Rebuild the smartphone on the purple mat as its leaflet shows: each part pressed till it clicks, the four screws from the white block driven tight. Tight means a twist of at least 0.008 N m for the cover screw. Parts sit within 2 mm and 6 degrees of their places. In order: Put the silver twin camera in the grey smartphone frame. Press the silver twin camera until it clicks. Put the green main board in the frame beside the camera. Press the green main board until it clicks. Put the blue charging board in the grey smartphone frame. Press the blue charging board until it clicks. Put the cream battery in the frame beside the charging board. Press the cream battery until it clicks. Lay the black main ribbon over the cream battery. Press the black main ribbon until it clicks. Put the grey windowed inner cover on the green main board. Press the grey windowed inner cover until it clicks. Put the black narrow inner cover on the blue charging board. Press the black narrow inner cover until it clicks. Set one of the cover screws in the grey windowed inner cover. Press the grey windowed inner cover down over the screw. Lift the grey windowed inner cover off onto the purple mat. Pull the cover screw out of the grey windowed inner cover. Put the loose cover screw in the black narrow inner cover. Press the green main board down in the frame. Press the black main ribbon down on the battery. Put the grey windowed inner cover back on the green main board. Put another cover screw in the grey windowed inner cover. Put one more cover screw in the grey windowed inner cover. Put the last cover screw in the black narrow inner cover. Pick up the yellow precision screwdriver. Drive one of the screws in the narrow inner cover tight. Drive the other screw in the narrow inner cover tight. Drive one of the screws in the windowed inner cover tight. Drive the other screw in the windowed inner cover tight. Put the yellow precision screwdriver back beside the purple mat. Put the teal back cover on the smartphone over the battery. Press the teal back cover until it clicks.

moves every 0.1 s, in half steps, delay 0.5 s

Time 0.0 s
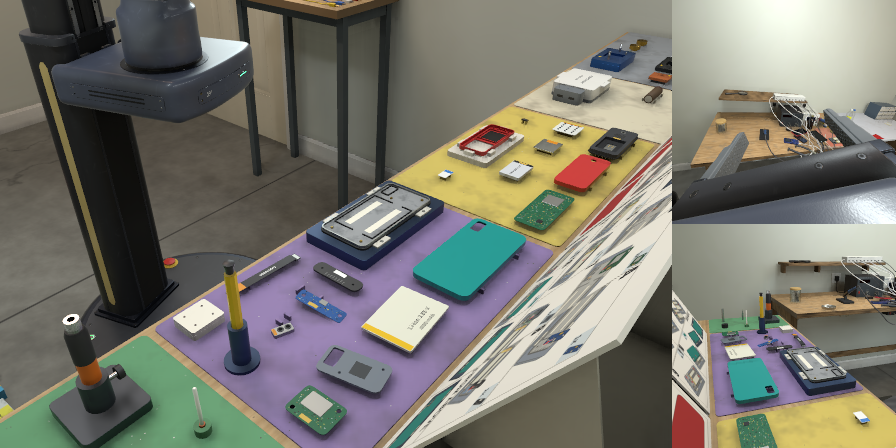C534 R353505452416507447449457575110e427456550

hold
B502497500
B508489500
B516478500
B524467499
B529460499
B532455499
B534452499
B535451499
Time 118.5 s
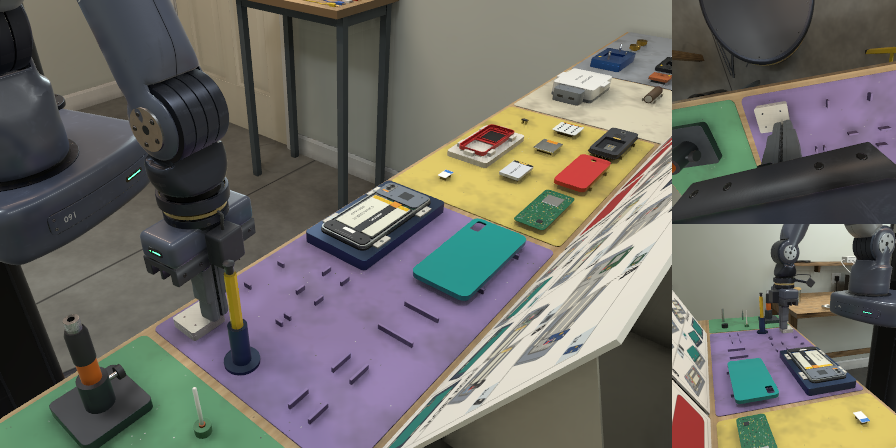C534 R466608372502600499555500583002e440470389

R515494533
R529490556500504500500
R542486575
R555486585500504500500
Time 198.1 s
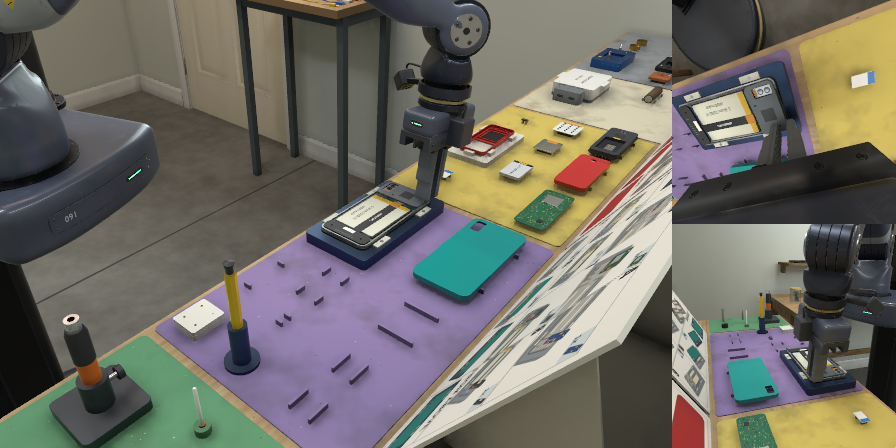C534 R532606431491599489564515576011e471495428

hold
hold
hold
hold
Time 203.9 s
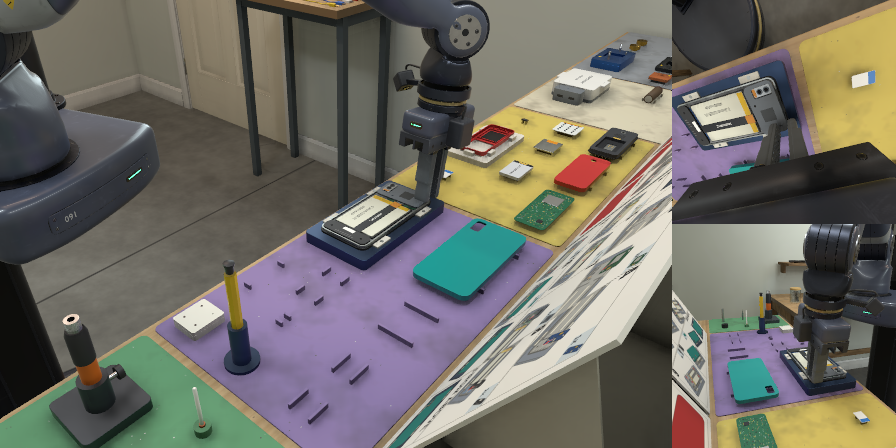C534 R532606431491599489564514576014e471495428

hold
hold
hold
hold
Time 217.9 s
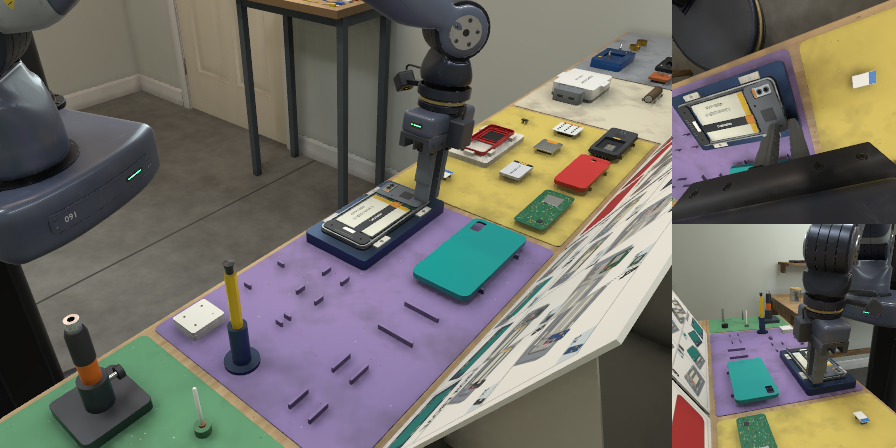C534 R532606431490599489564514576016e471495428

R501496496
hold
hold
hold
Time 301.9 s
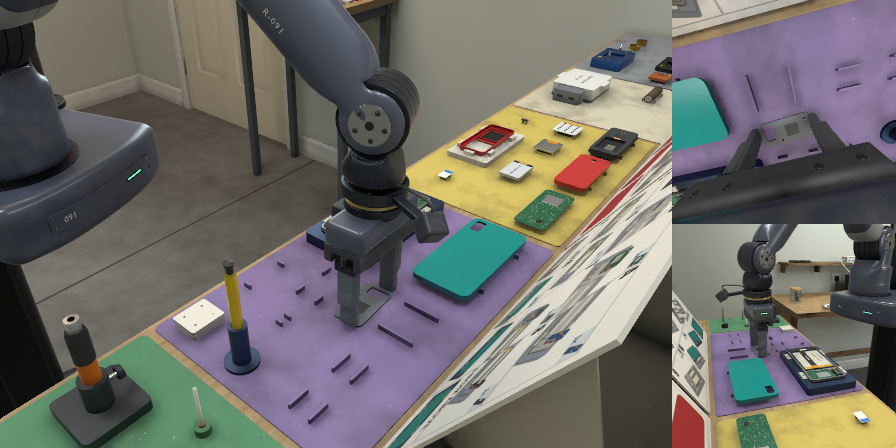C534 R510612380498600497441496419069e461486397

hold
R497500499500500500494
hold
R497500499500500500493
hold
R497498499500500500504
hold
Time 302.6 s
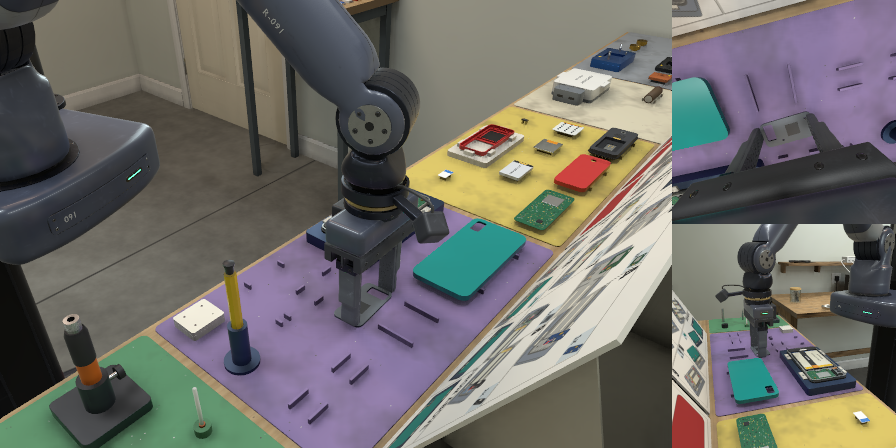C534 R510612380498600497441497420064e461486397

hold
R498500501
hold
hold
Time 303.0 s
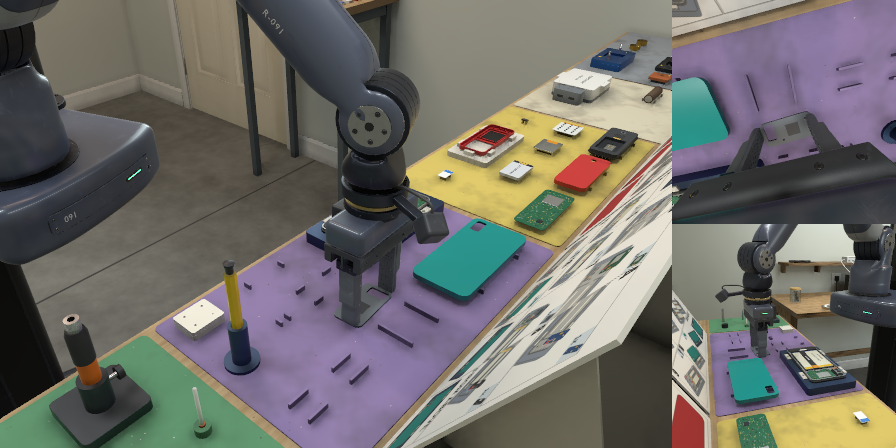C534 R510612380498600497441497420063e461486397

hold
hold
hold
hold
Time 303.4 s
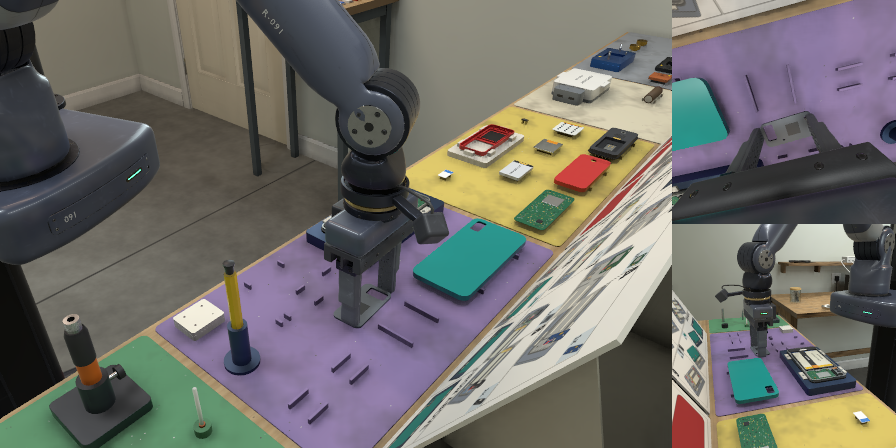C534 R509612380498600497441497420063e461486397

hold
hold
hold
hold
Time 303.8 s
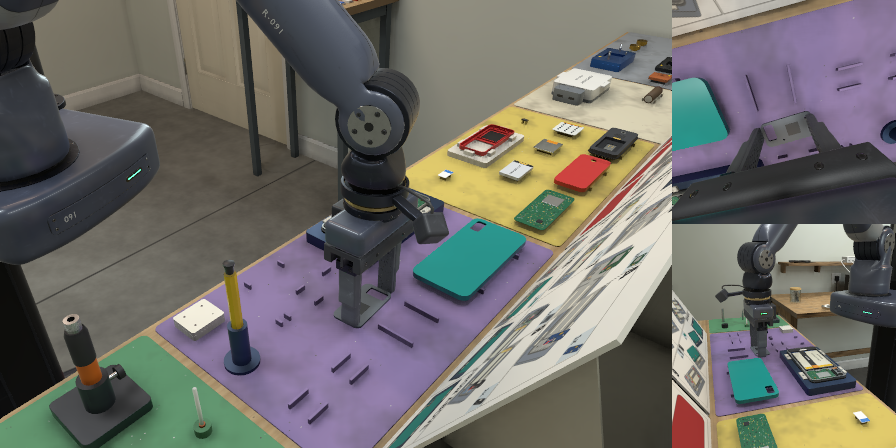C534 R509612380498600497441497420063e461486397

hold
hold
hold
hold
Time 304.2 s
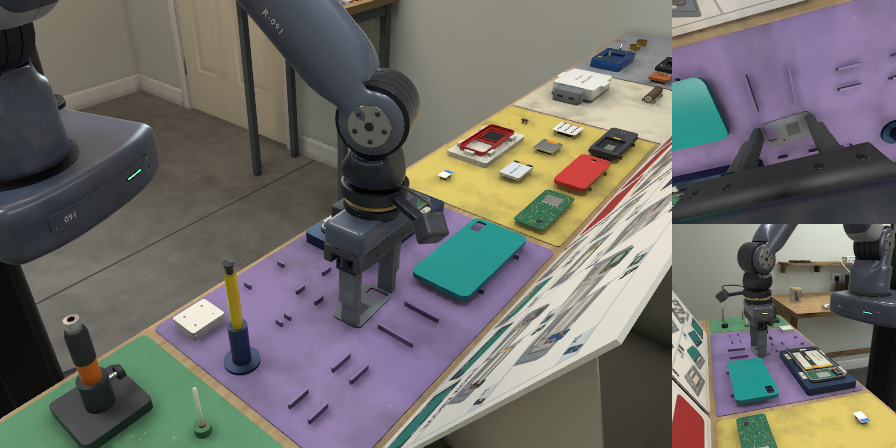C534 R509612380498600497441497420062e461486397

hold
hold
hold
hold
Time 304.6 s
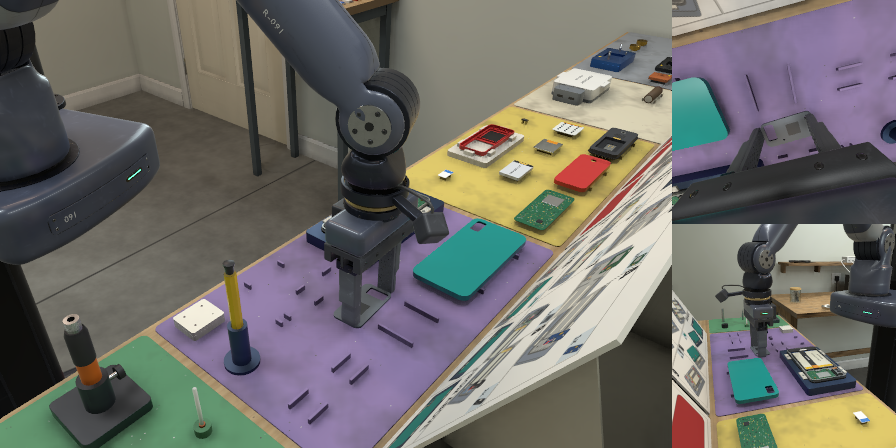C534 R509612380498600497441497420062e461486397

hold
hold
hold
hold
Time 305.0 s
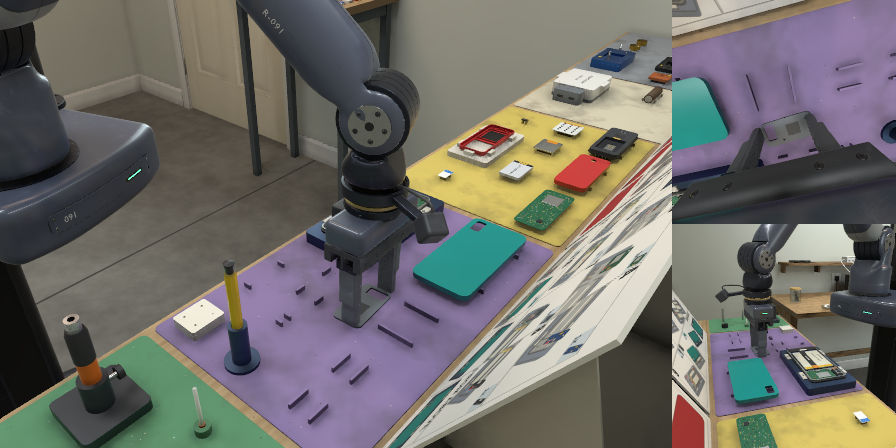C534 R509612380498600497441497420062e461486397

hold
hold
hold
hold
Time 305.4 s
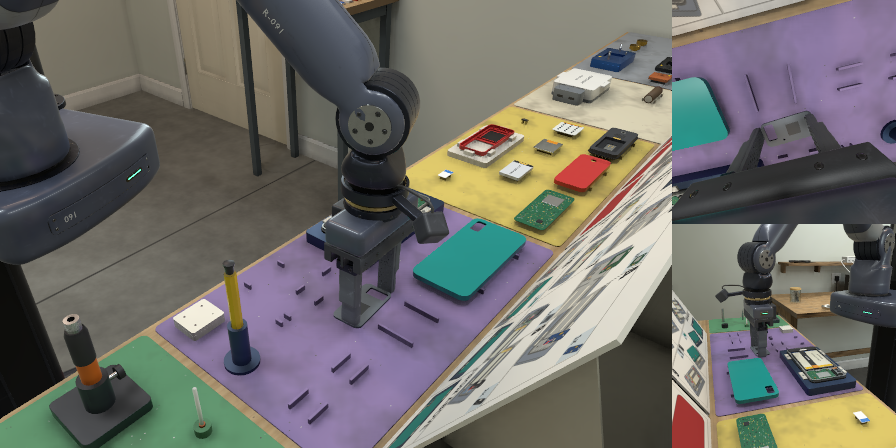C534 R509612380498600497441497420062e461486397

hold
hold
hold
hold
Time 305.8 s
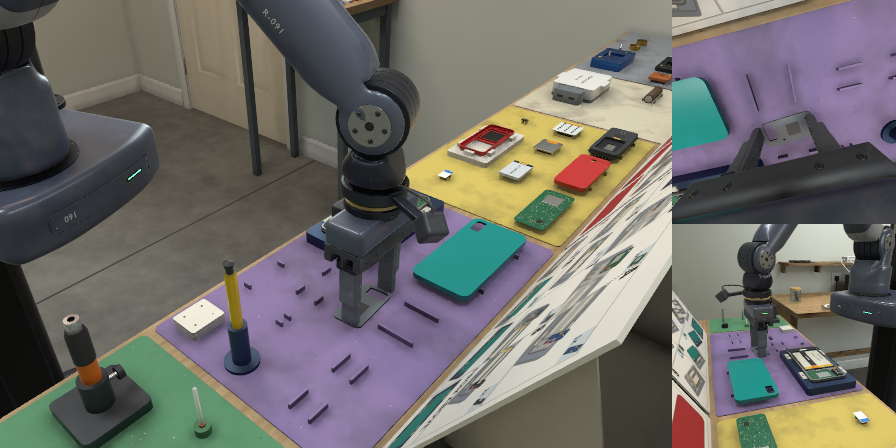C534 R509612380498600497441497420062e461486397

hold
hold
hold
hold
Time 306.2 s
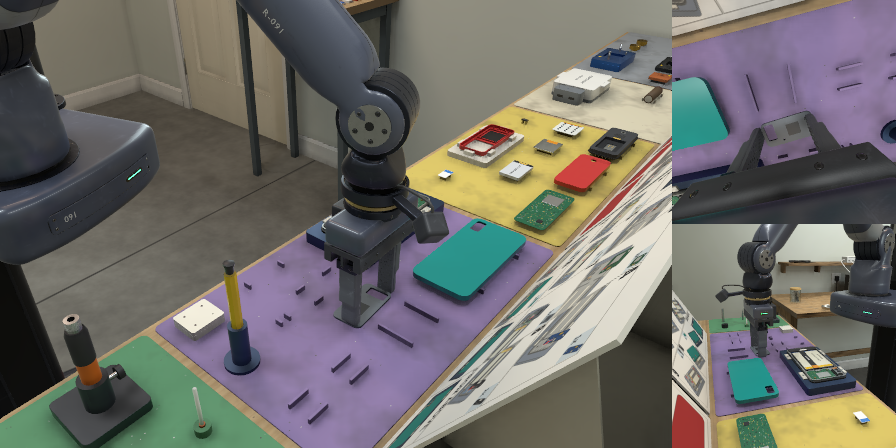C534 R509612380498600497441497420062e461486397

hold
hold
hold
hold
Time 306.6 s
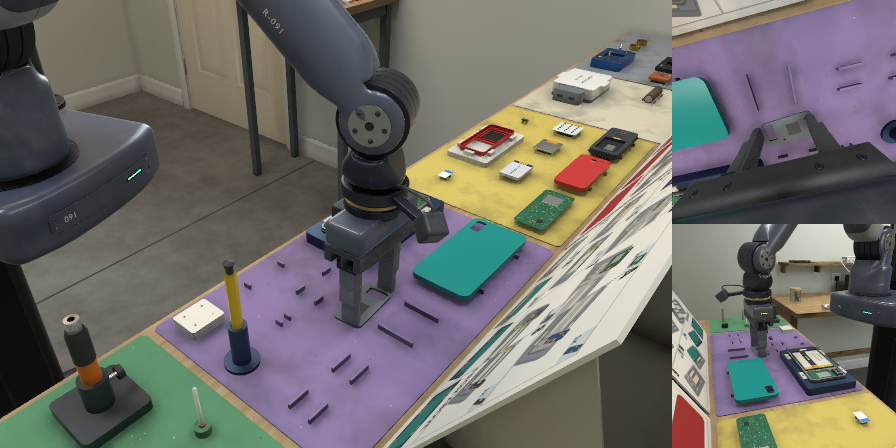C534 R509612380498600497441497420062e461486397

hold
hold
hold
hold
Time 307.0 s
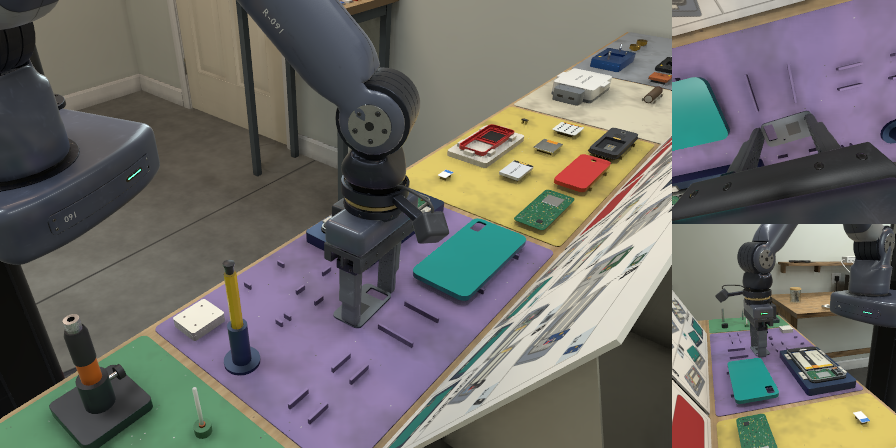C534 R509612380498600497441497420062e461486397

hold
hold
hold
hold
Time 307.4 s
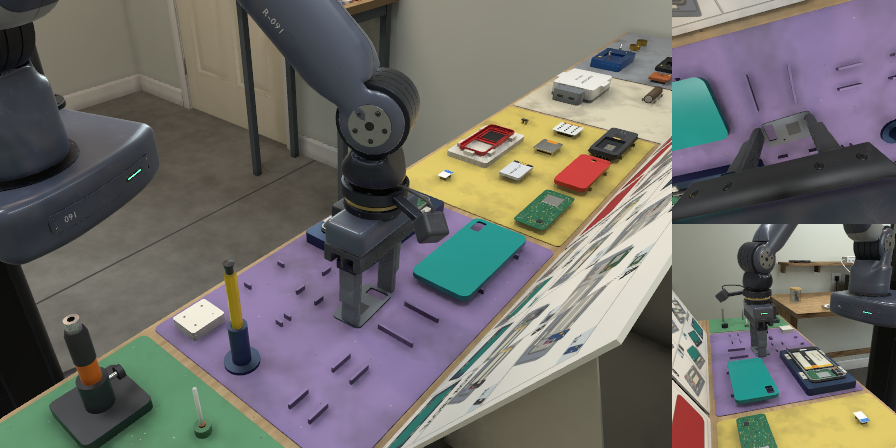C534 R509612380498600497441496420062e461486397

hold
hold
R497498499500500500490
hold
hold
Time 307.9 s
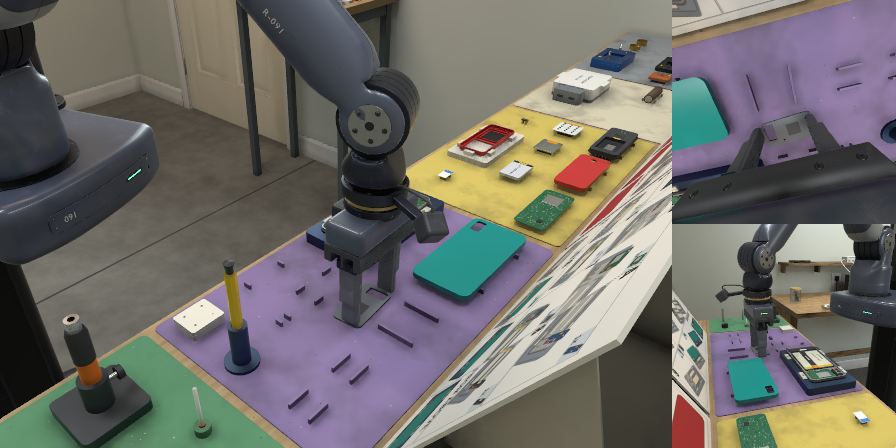C534 R509612380498600497441496420062e461486397

hold
hold
hold
hold
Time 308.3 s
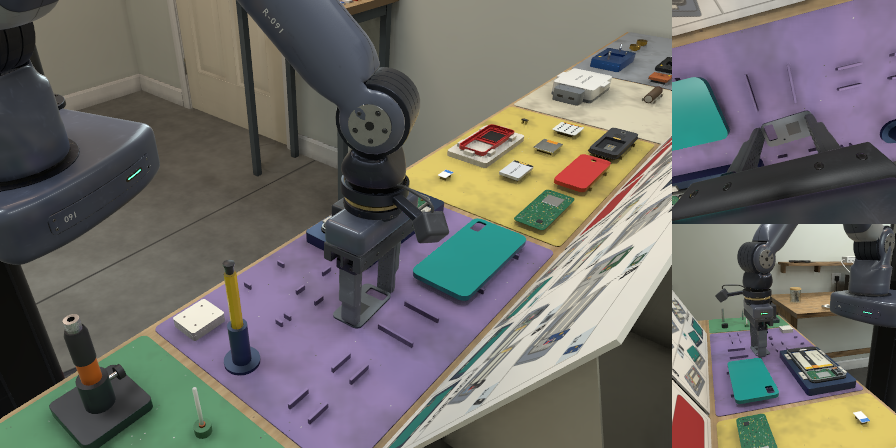C534 R509612380498600497441496420061e461486397

hold
hold
hold
hold
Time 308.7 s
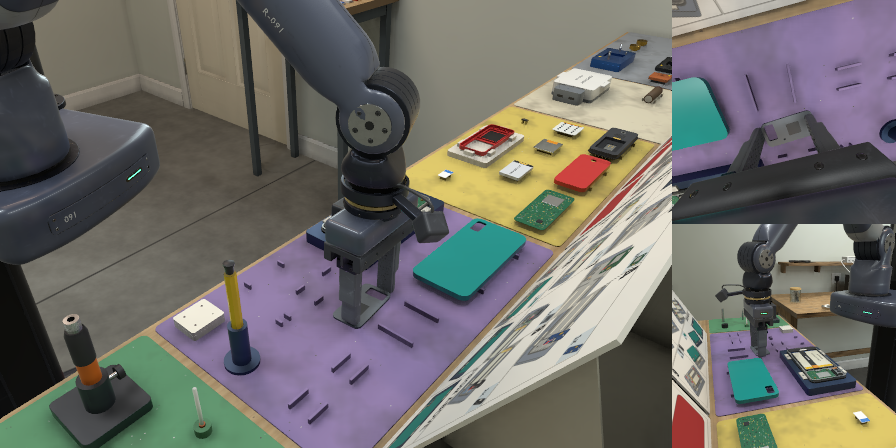C534 R509612380498600497441496420061e461486397

hold
hold
hold
hold
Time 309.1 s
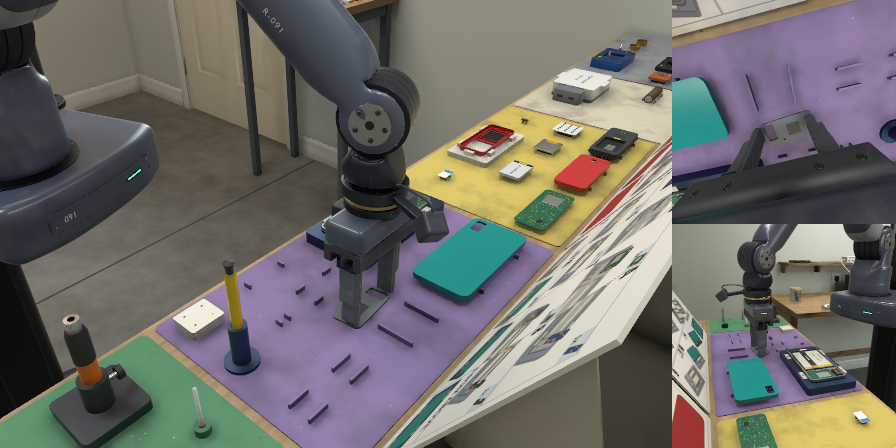C534 R509612380498600497441496420061e461486397

hold
hold
hold
hold
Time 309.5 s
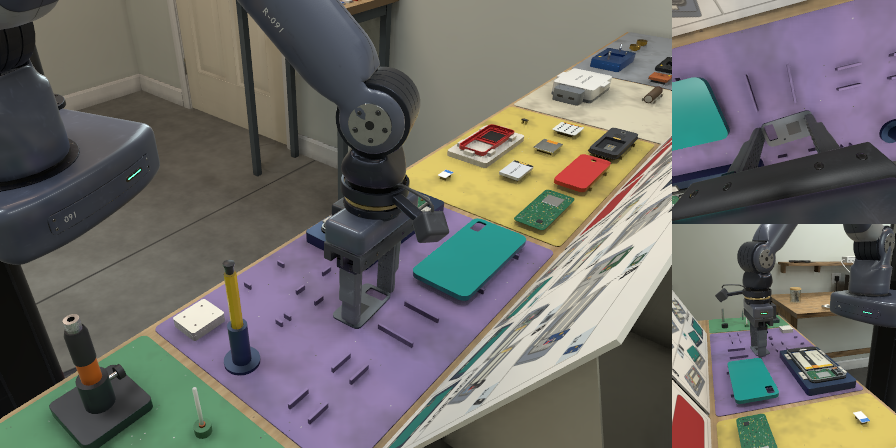C534 R509612380498600497441496420060e461486397

hold
hold
hold
hold
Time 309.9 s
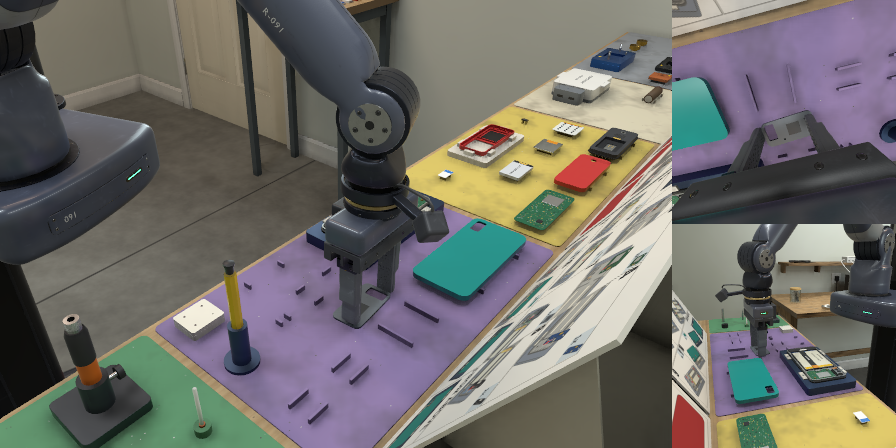C534 R509612380498600497441496420060e461486397

hold
R498500501500500500504
hold
hold
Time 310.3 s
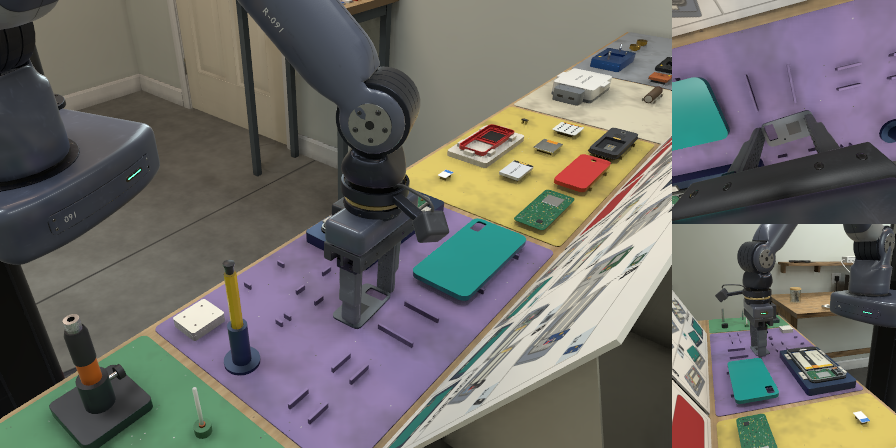C534 R509612380498600497441496420060e461486397

hold
hold
hold
hold
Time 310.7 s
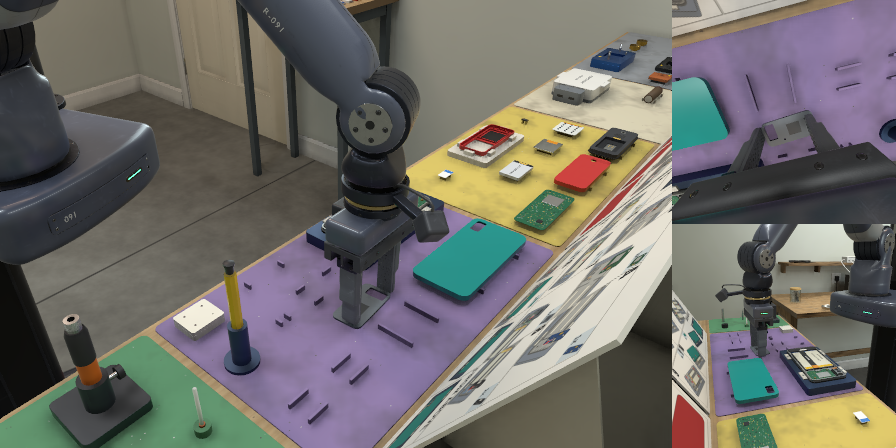C534 R509612380498600497441496420060e461486397

hold
hold
hold
hold
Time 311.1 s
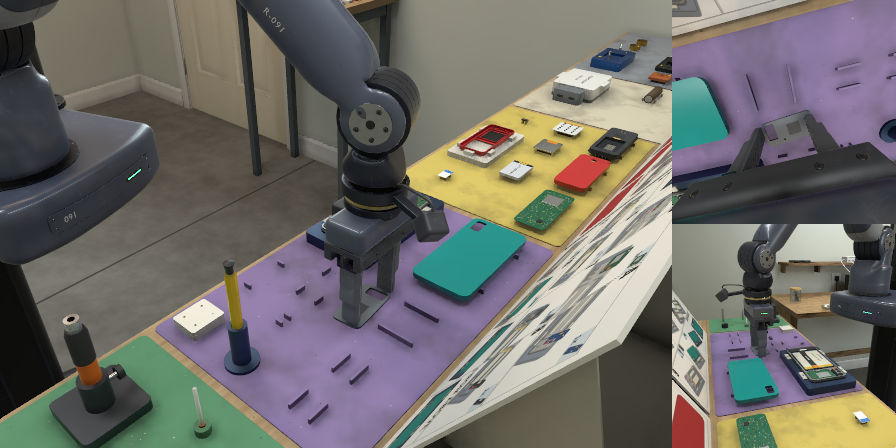C534 R509612380498600497441496420060e461486397

hold
hold
hold
hold
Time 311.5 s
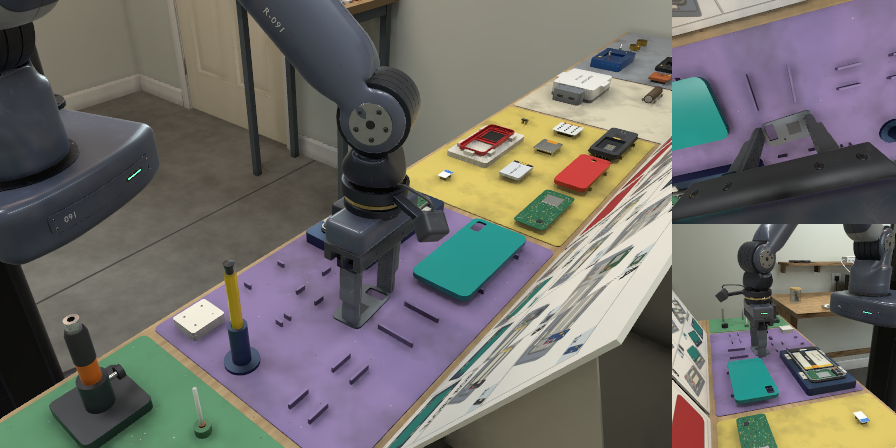C534 R509612380498600497441496420060e461486397

hold
hold
hold
hold
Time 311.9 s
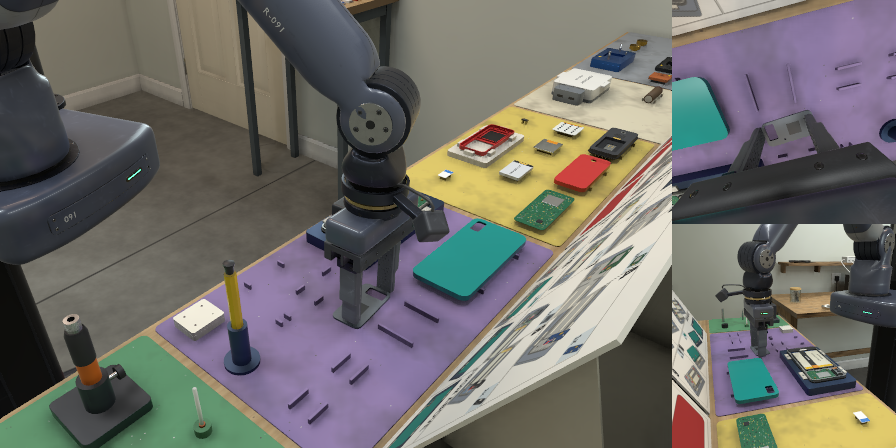C534 R509612380498600497441496420060e461486397

hold
hold
hold
hold
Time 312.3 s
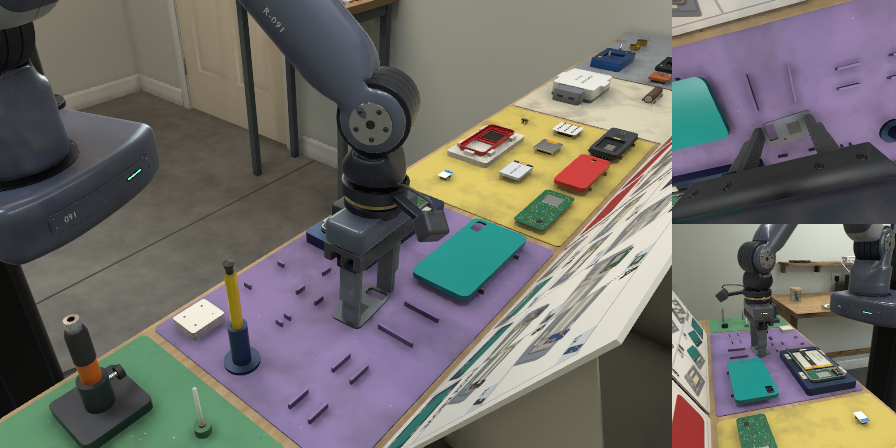C534 R509612380498600497441496420060e461486397

hold
hold
hold
hold
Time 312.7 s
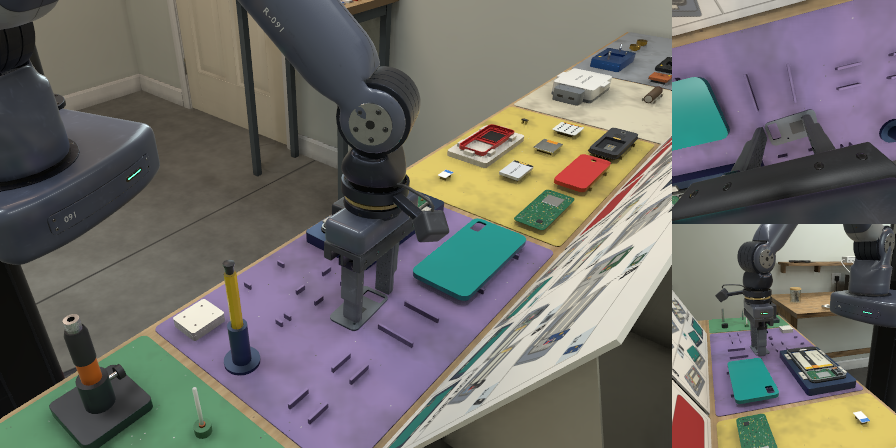C534 R509612380498600497441496420054e461486397

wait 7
R500498500
hold
R497496499
R497494499
R498492501
R498492501
hold
hold
hold
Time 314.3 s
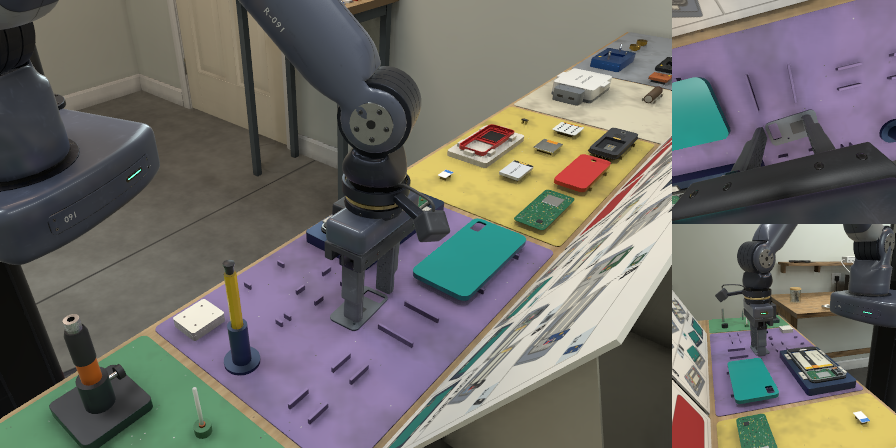C534 R509611380498600497441496420054e461486397

hold
hold
hold
hold
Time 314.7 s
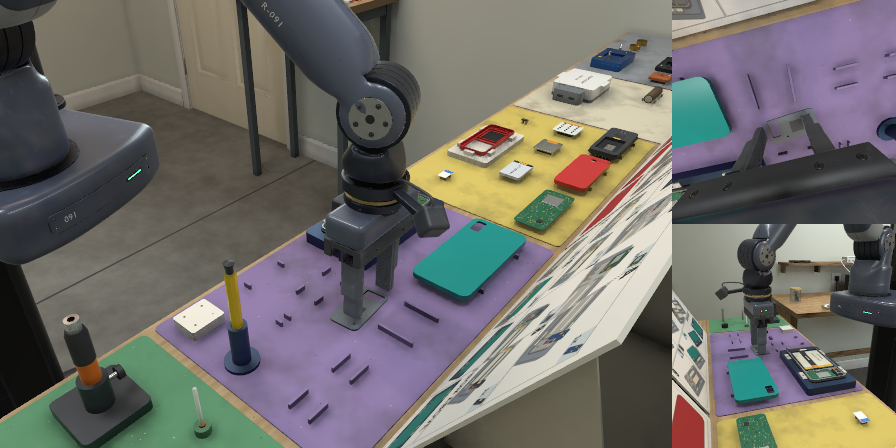C534 R509610380498600497441496420054e461485397

R497498497502500499475
R494498494
R490498489502502499500
R487500485
R485500482501502497500
R483498480501504497500
R483498480502504499500
R485500482502502499500
R487500487502502499500
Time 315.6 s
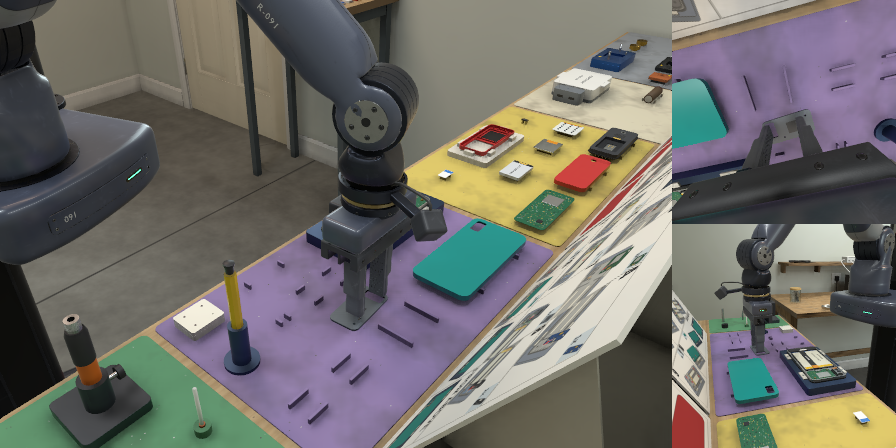C534 R508610378498600498440497420031e460485396

R491500492
hold
hold
hold
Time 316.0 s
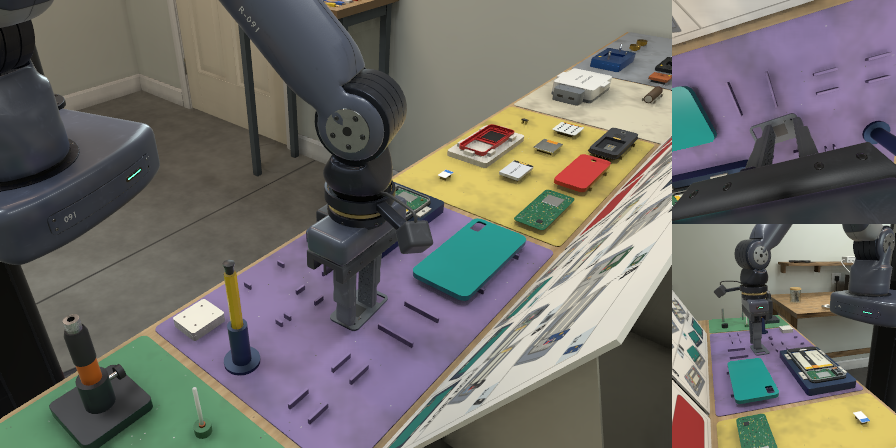C534 R505610374499600499438499421029e458484393

R498500501
R498502501
R498504501
hold
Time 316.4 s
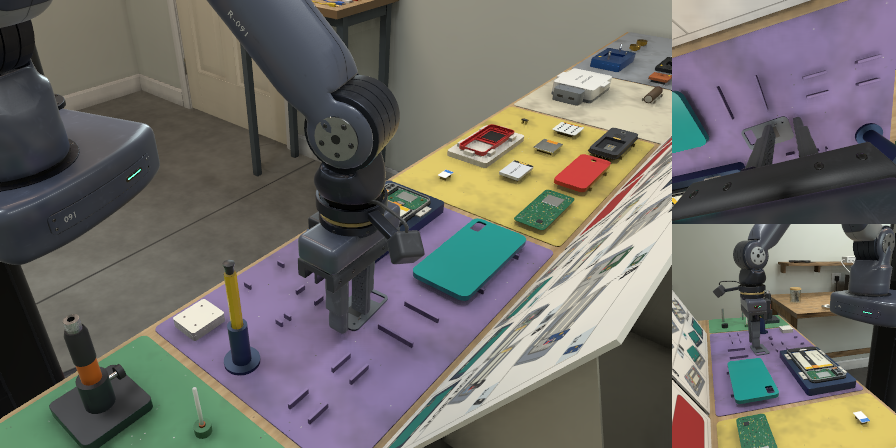C534 R504611372499600500438500422029e458484391

R500500500
hold
R498500501
hold
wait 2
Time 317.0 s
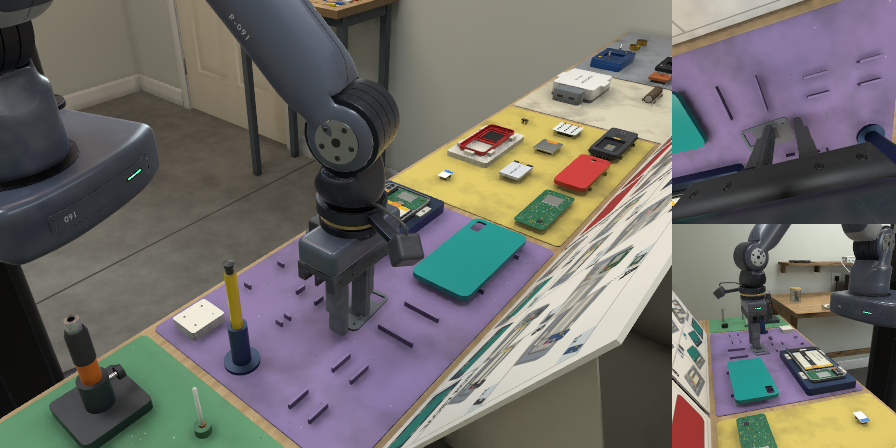C534 R504611372499600500438500422029e458485391

hold
R497500499
hold
hold
R498498501
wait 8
R498498501502500499495
hold
R497498499500500500500
hold
R500498500500500500496
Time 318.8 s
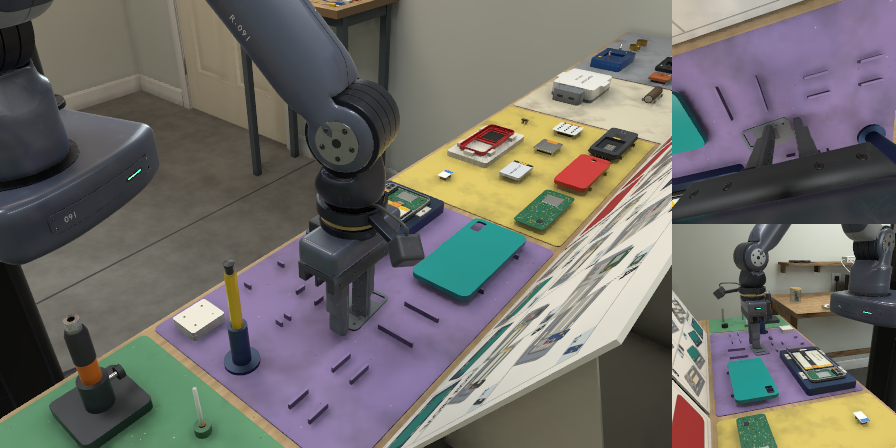C534 R504612372499600500438500422029e458485391

hold
hold
hold
R498500501500500500496
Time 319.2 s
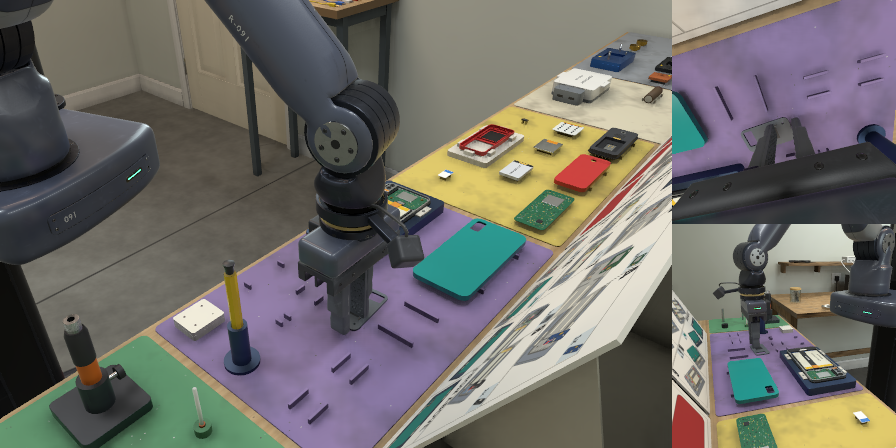C534 R504612372499600501438500422024e458485391

hold
R497498499500500500496
hold
hold
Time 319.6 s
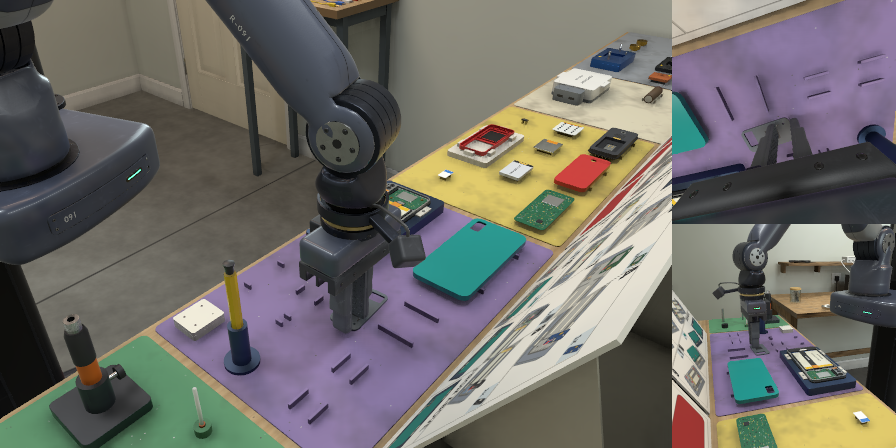C534 R504611372499600501438500422020e458485391

hold
hold
hold
hold
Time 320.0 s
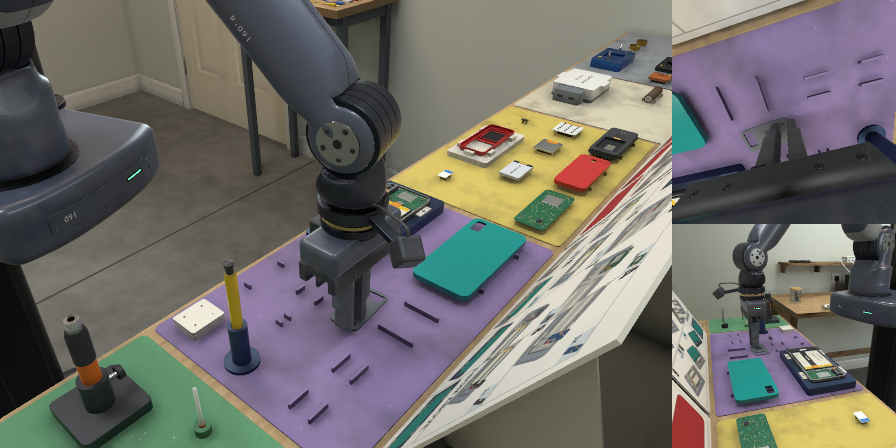C534 R504612372499600501438500422012e458485391

hold
hold
hold
R498500501
hold
hold
R498498501499500498497
hold
R498498501500500500500
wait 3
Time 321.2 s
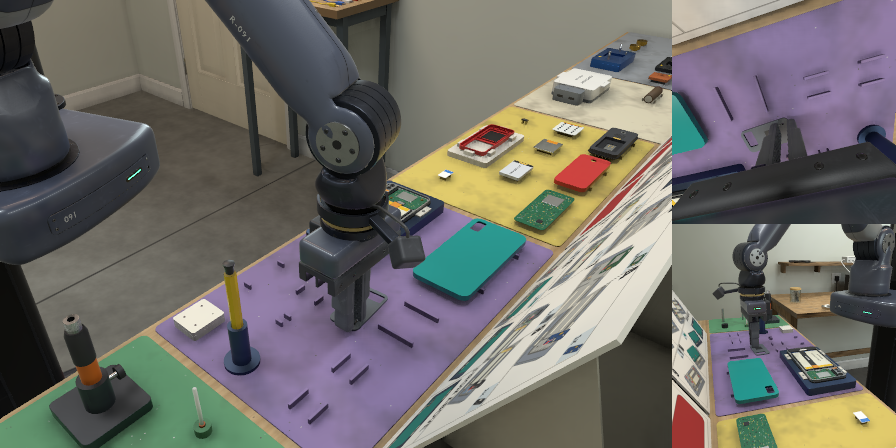C534 R504612372499600501438500422012e458485391

hold
R497500499500500500503
R497498499500500500503
R498498501500500500497
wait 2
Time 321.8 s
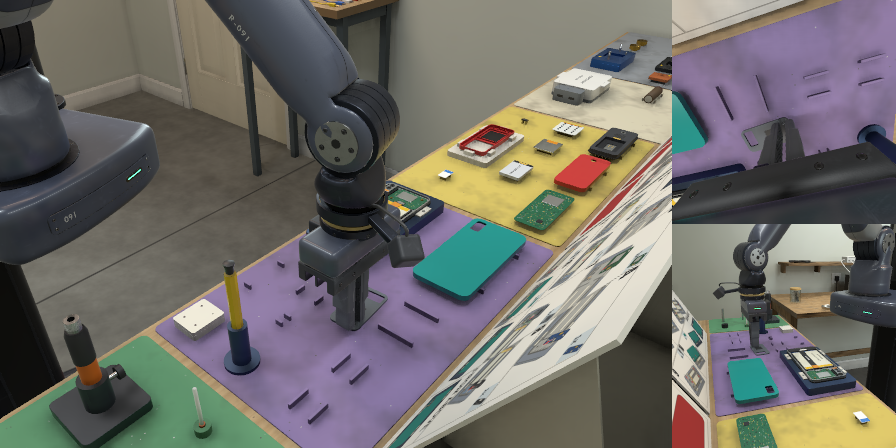C534 R504612372499600501438500422008e458485391

hold
hold
hold
R499498498500500500504
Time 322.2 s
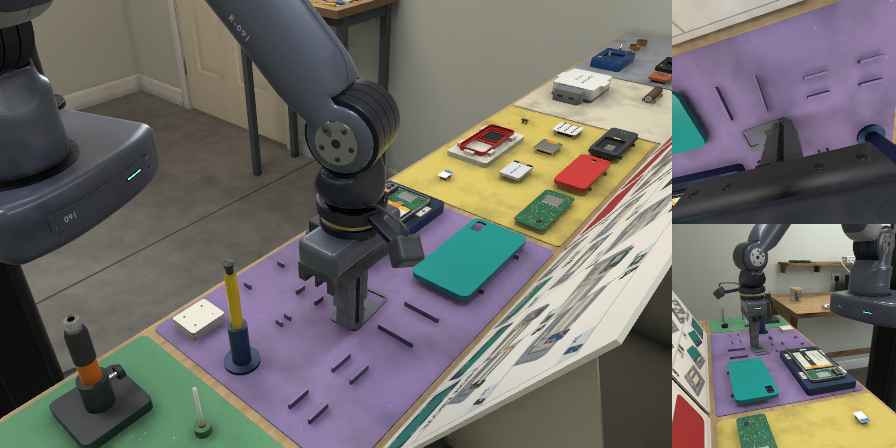C534 R504612372499600501438500422005e458485391

R499498498500500500504
R498500501
hold
R498498501
hold
R498498501500500500503
R498498501500500500503
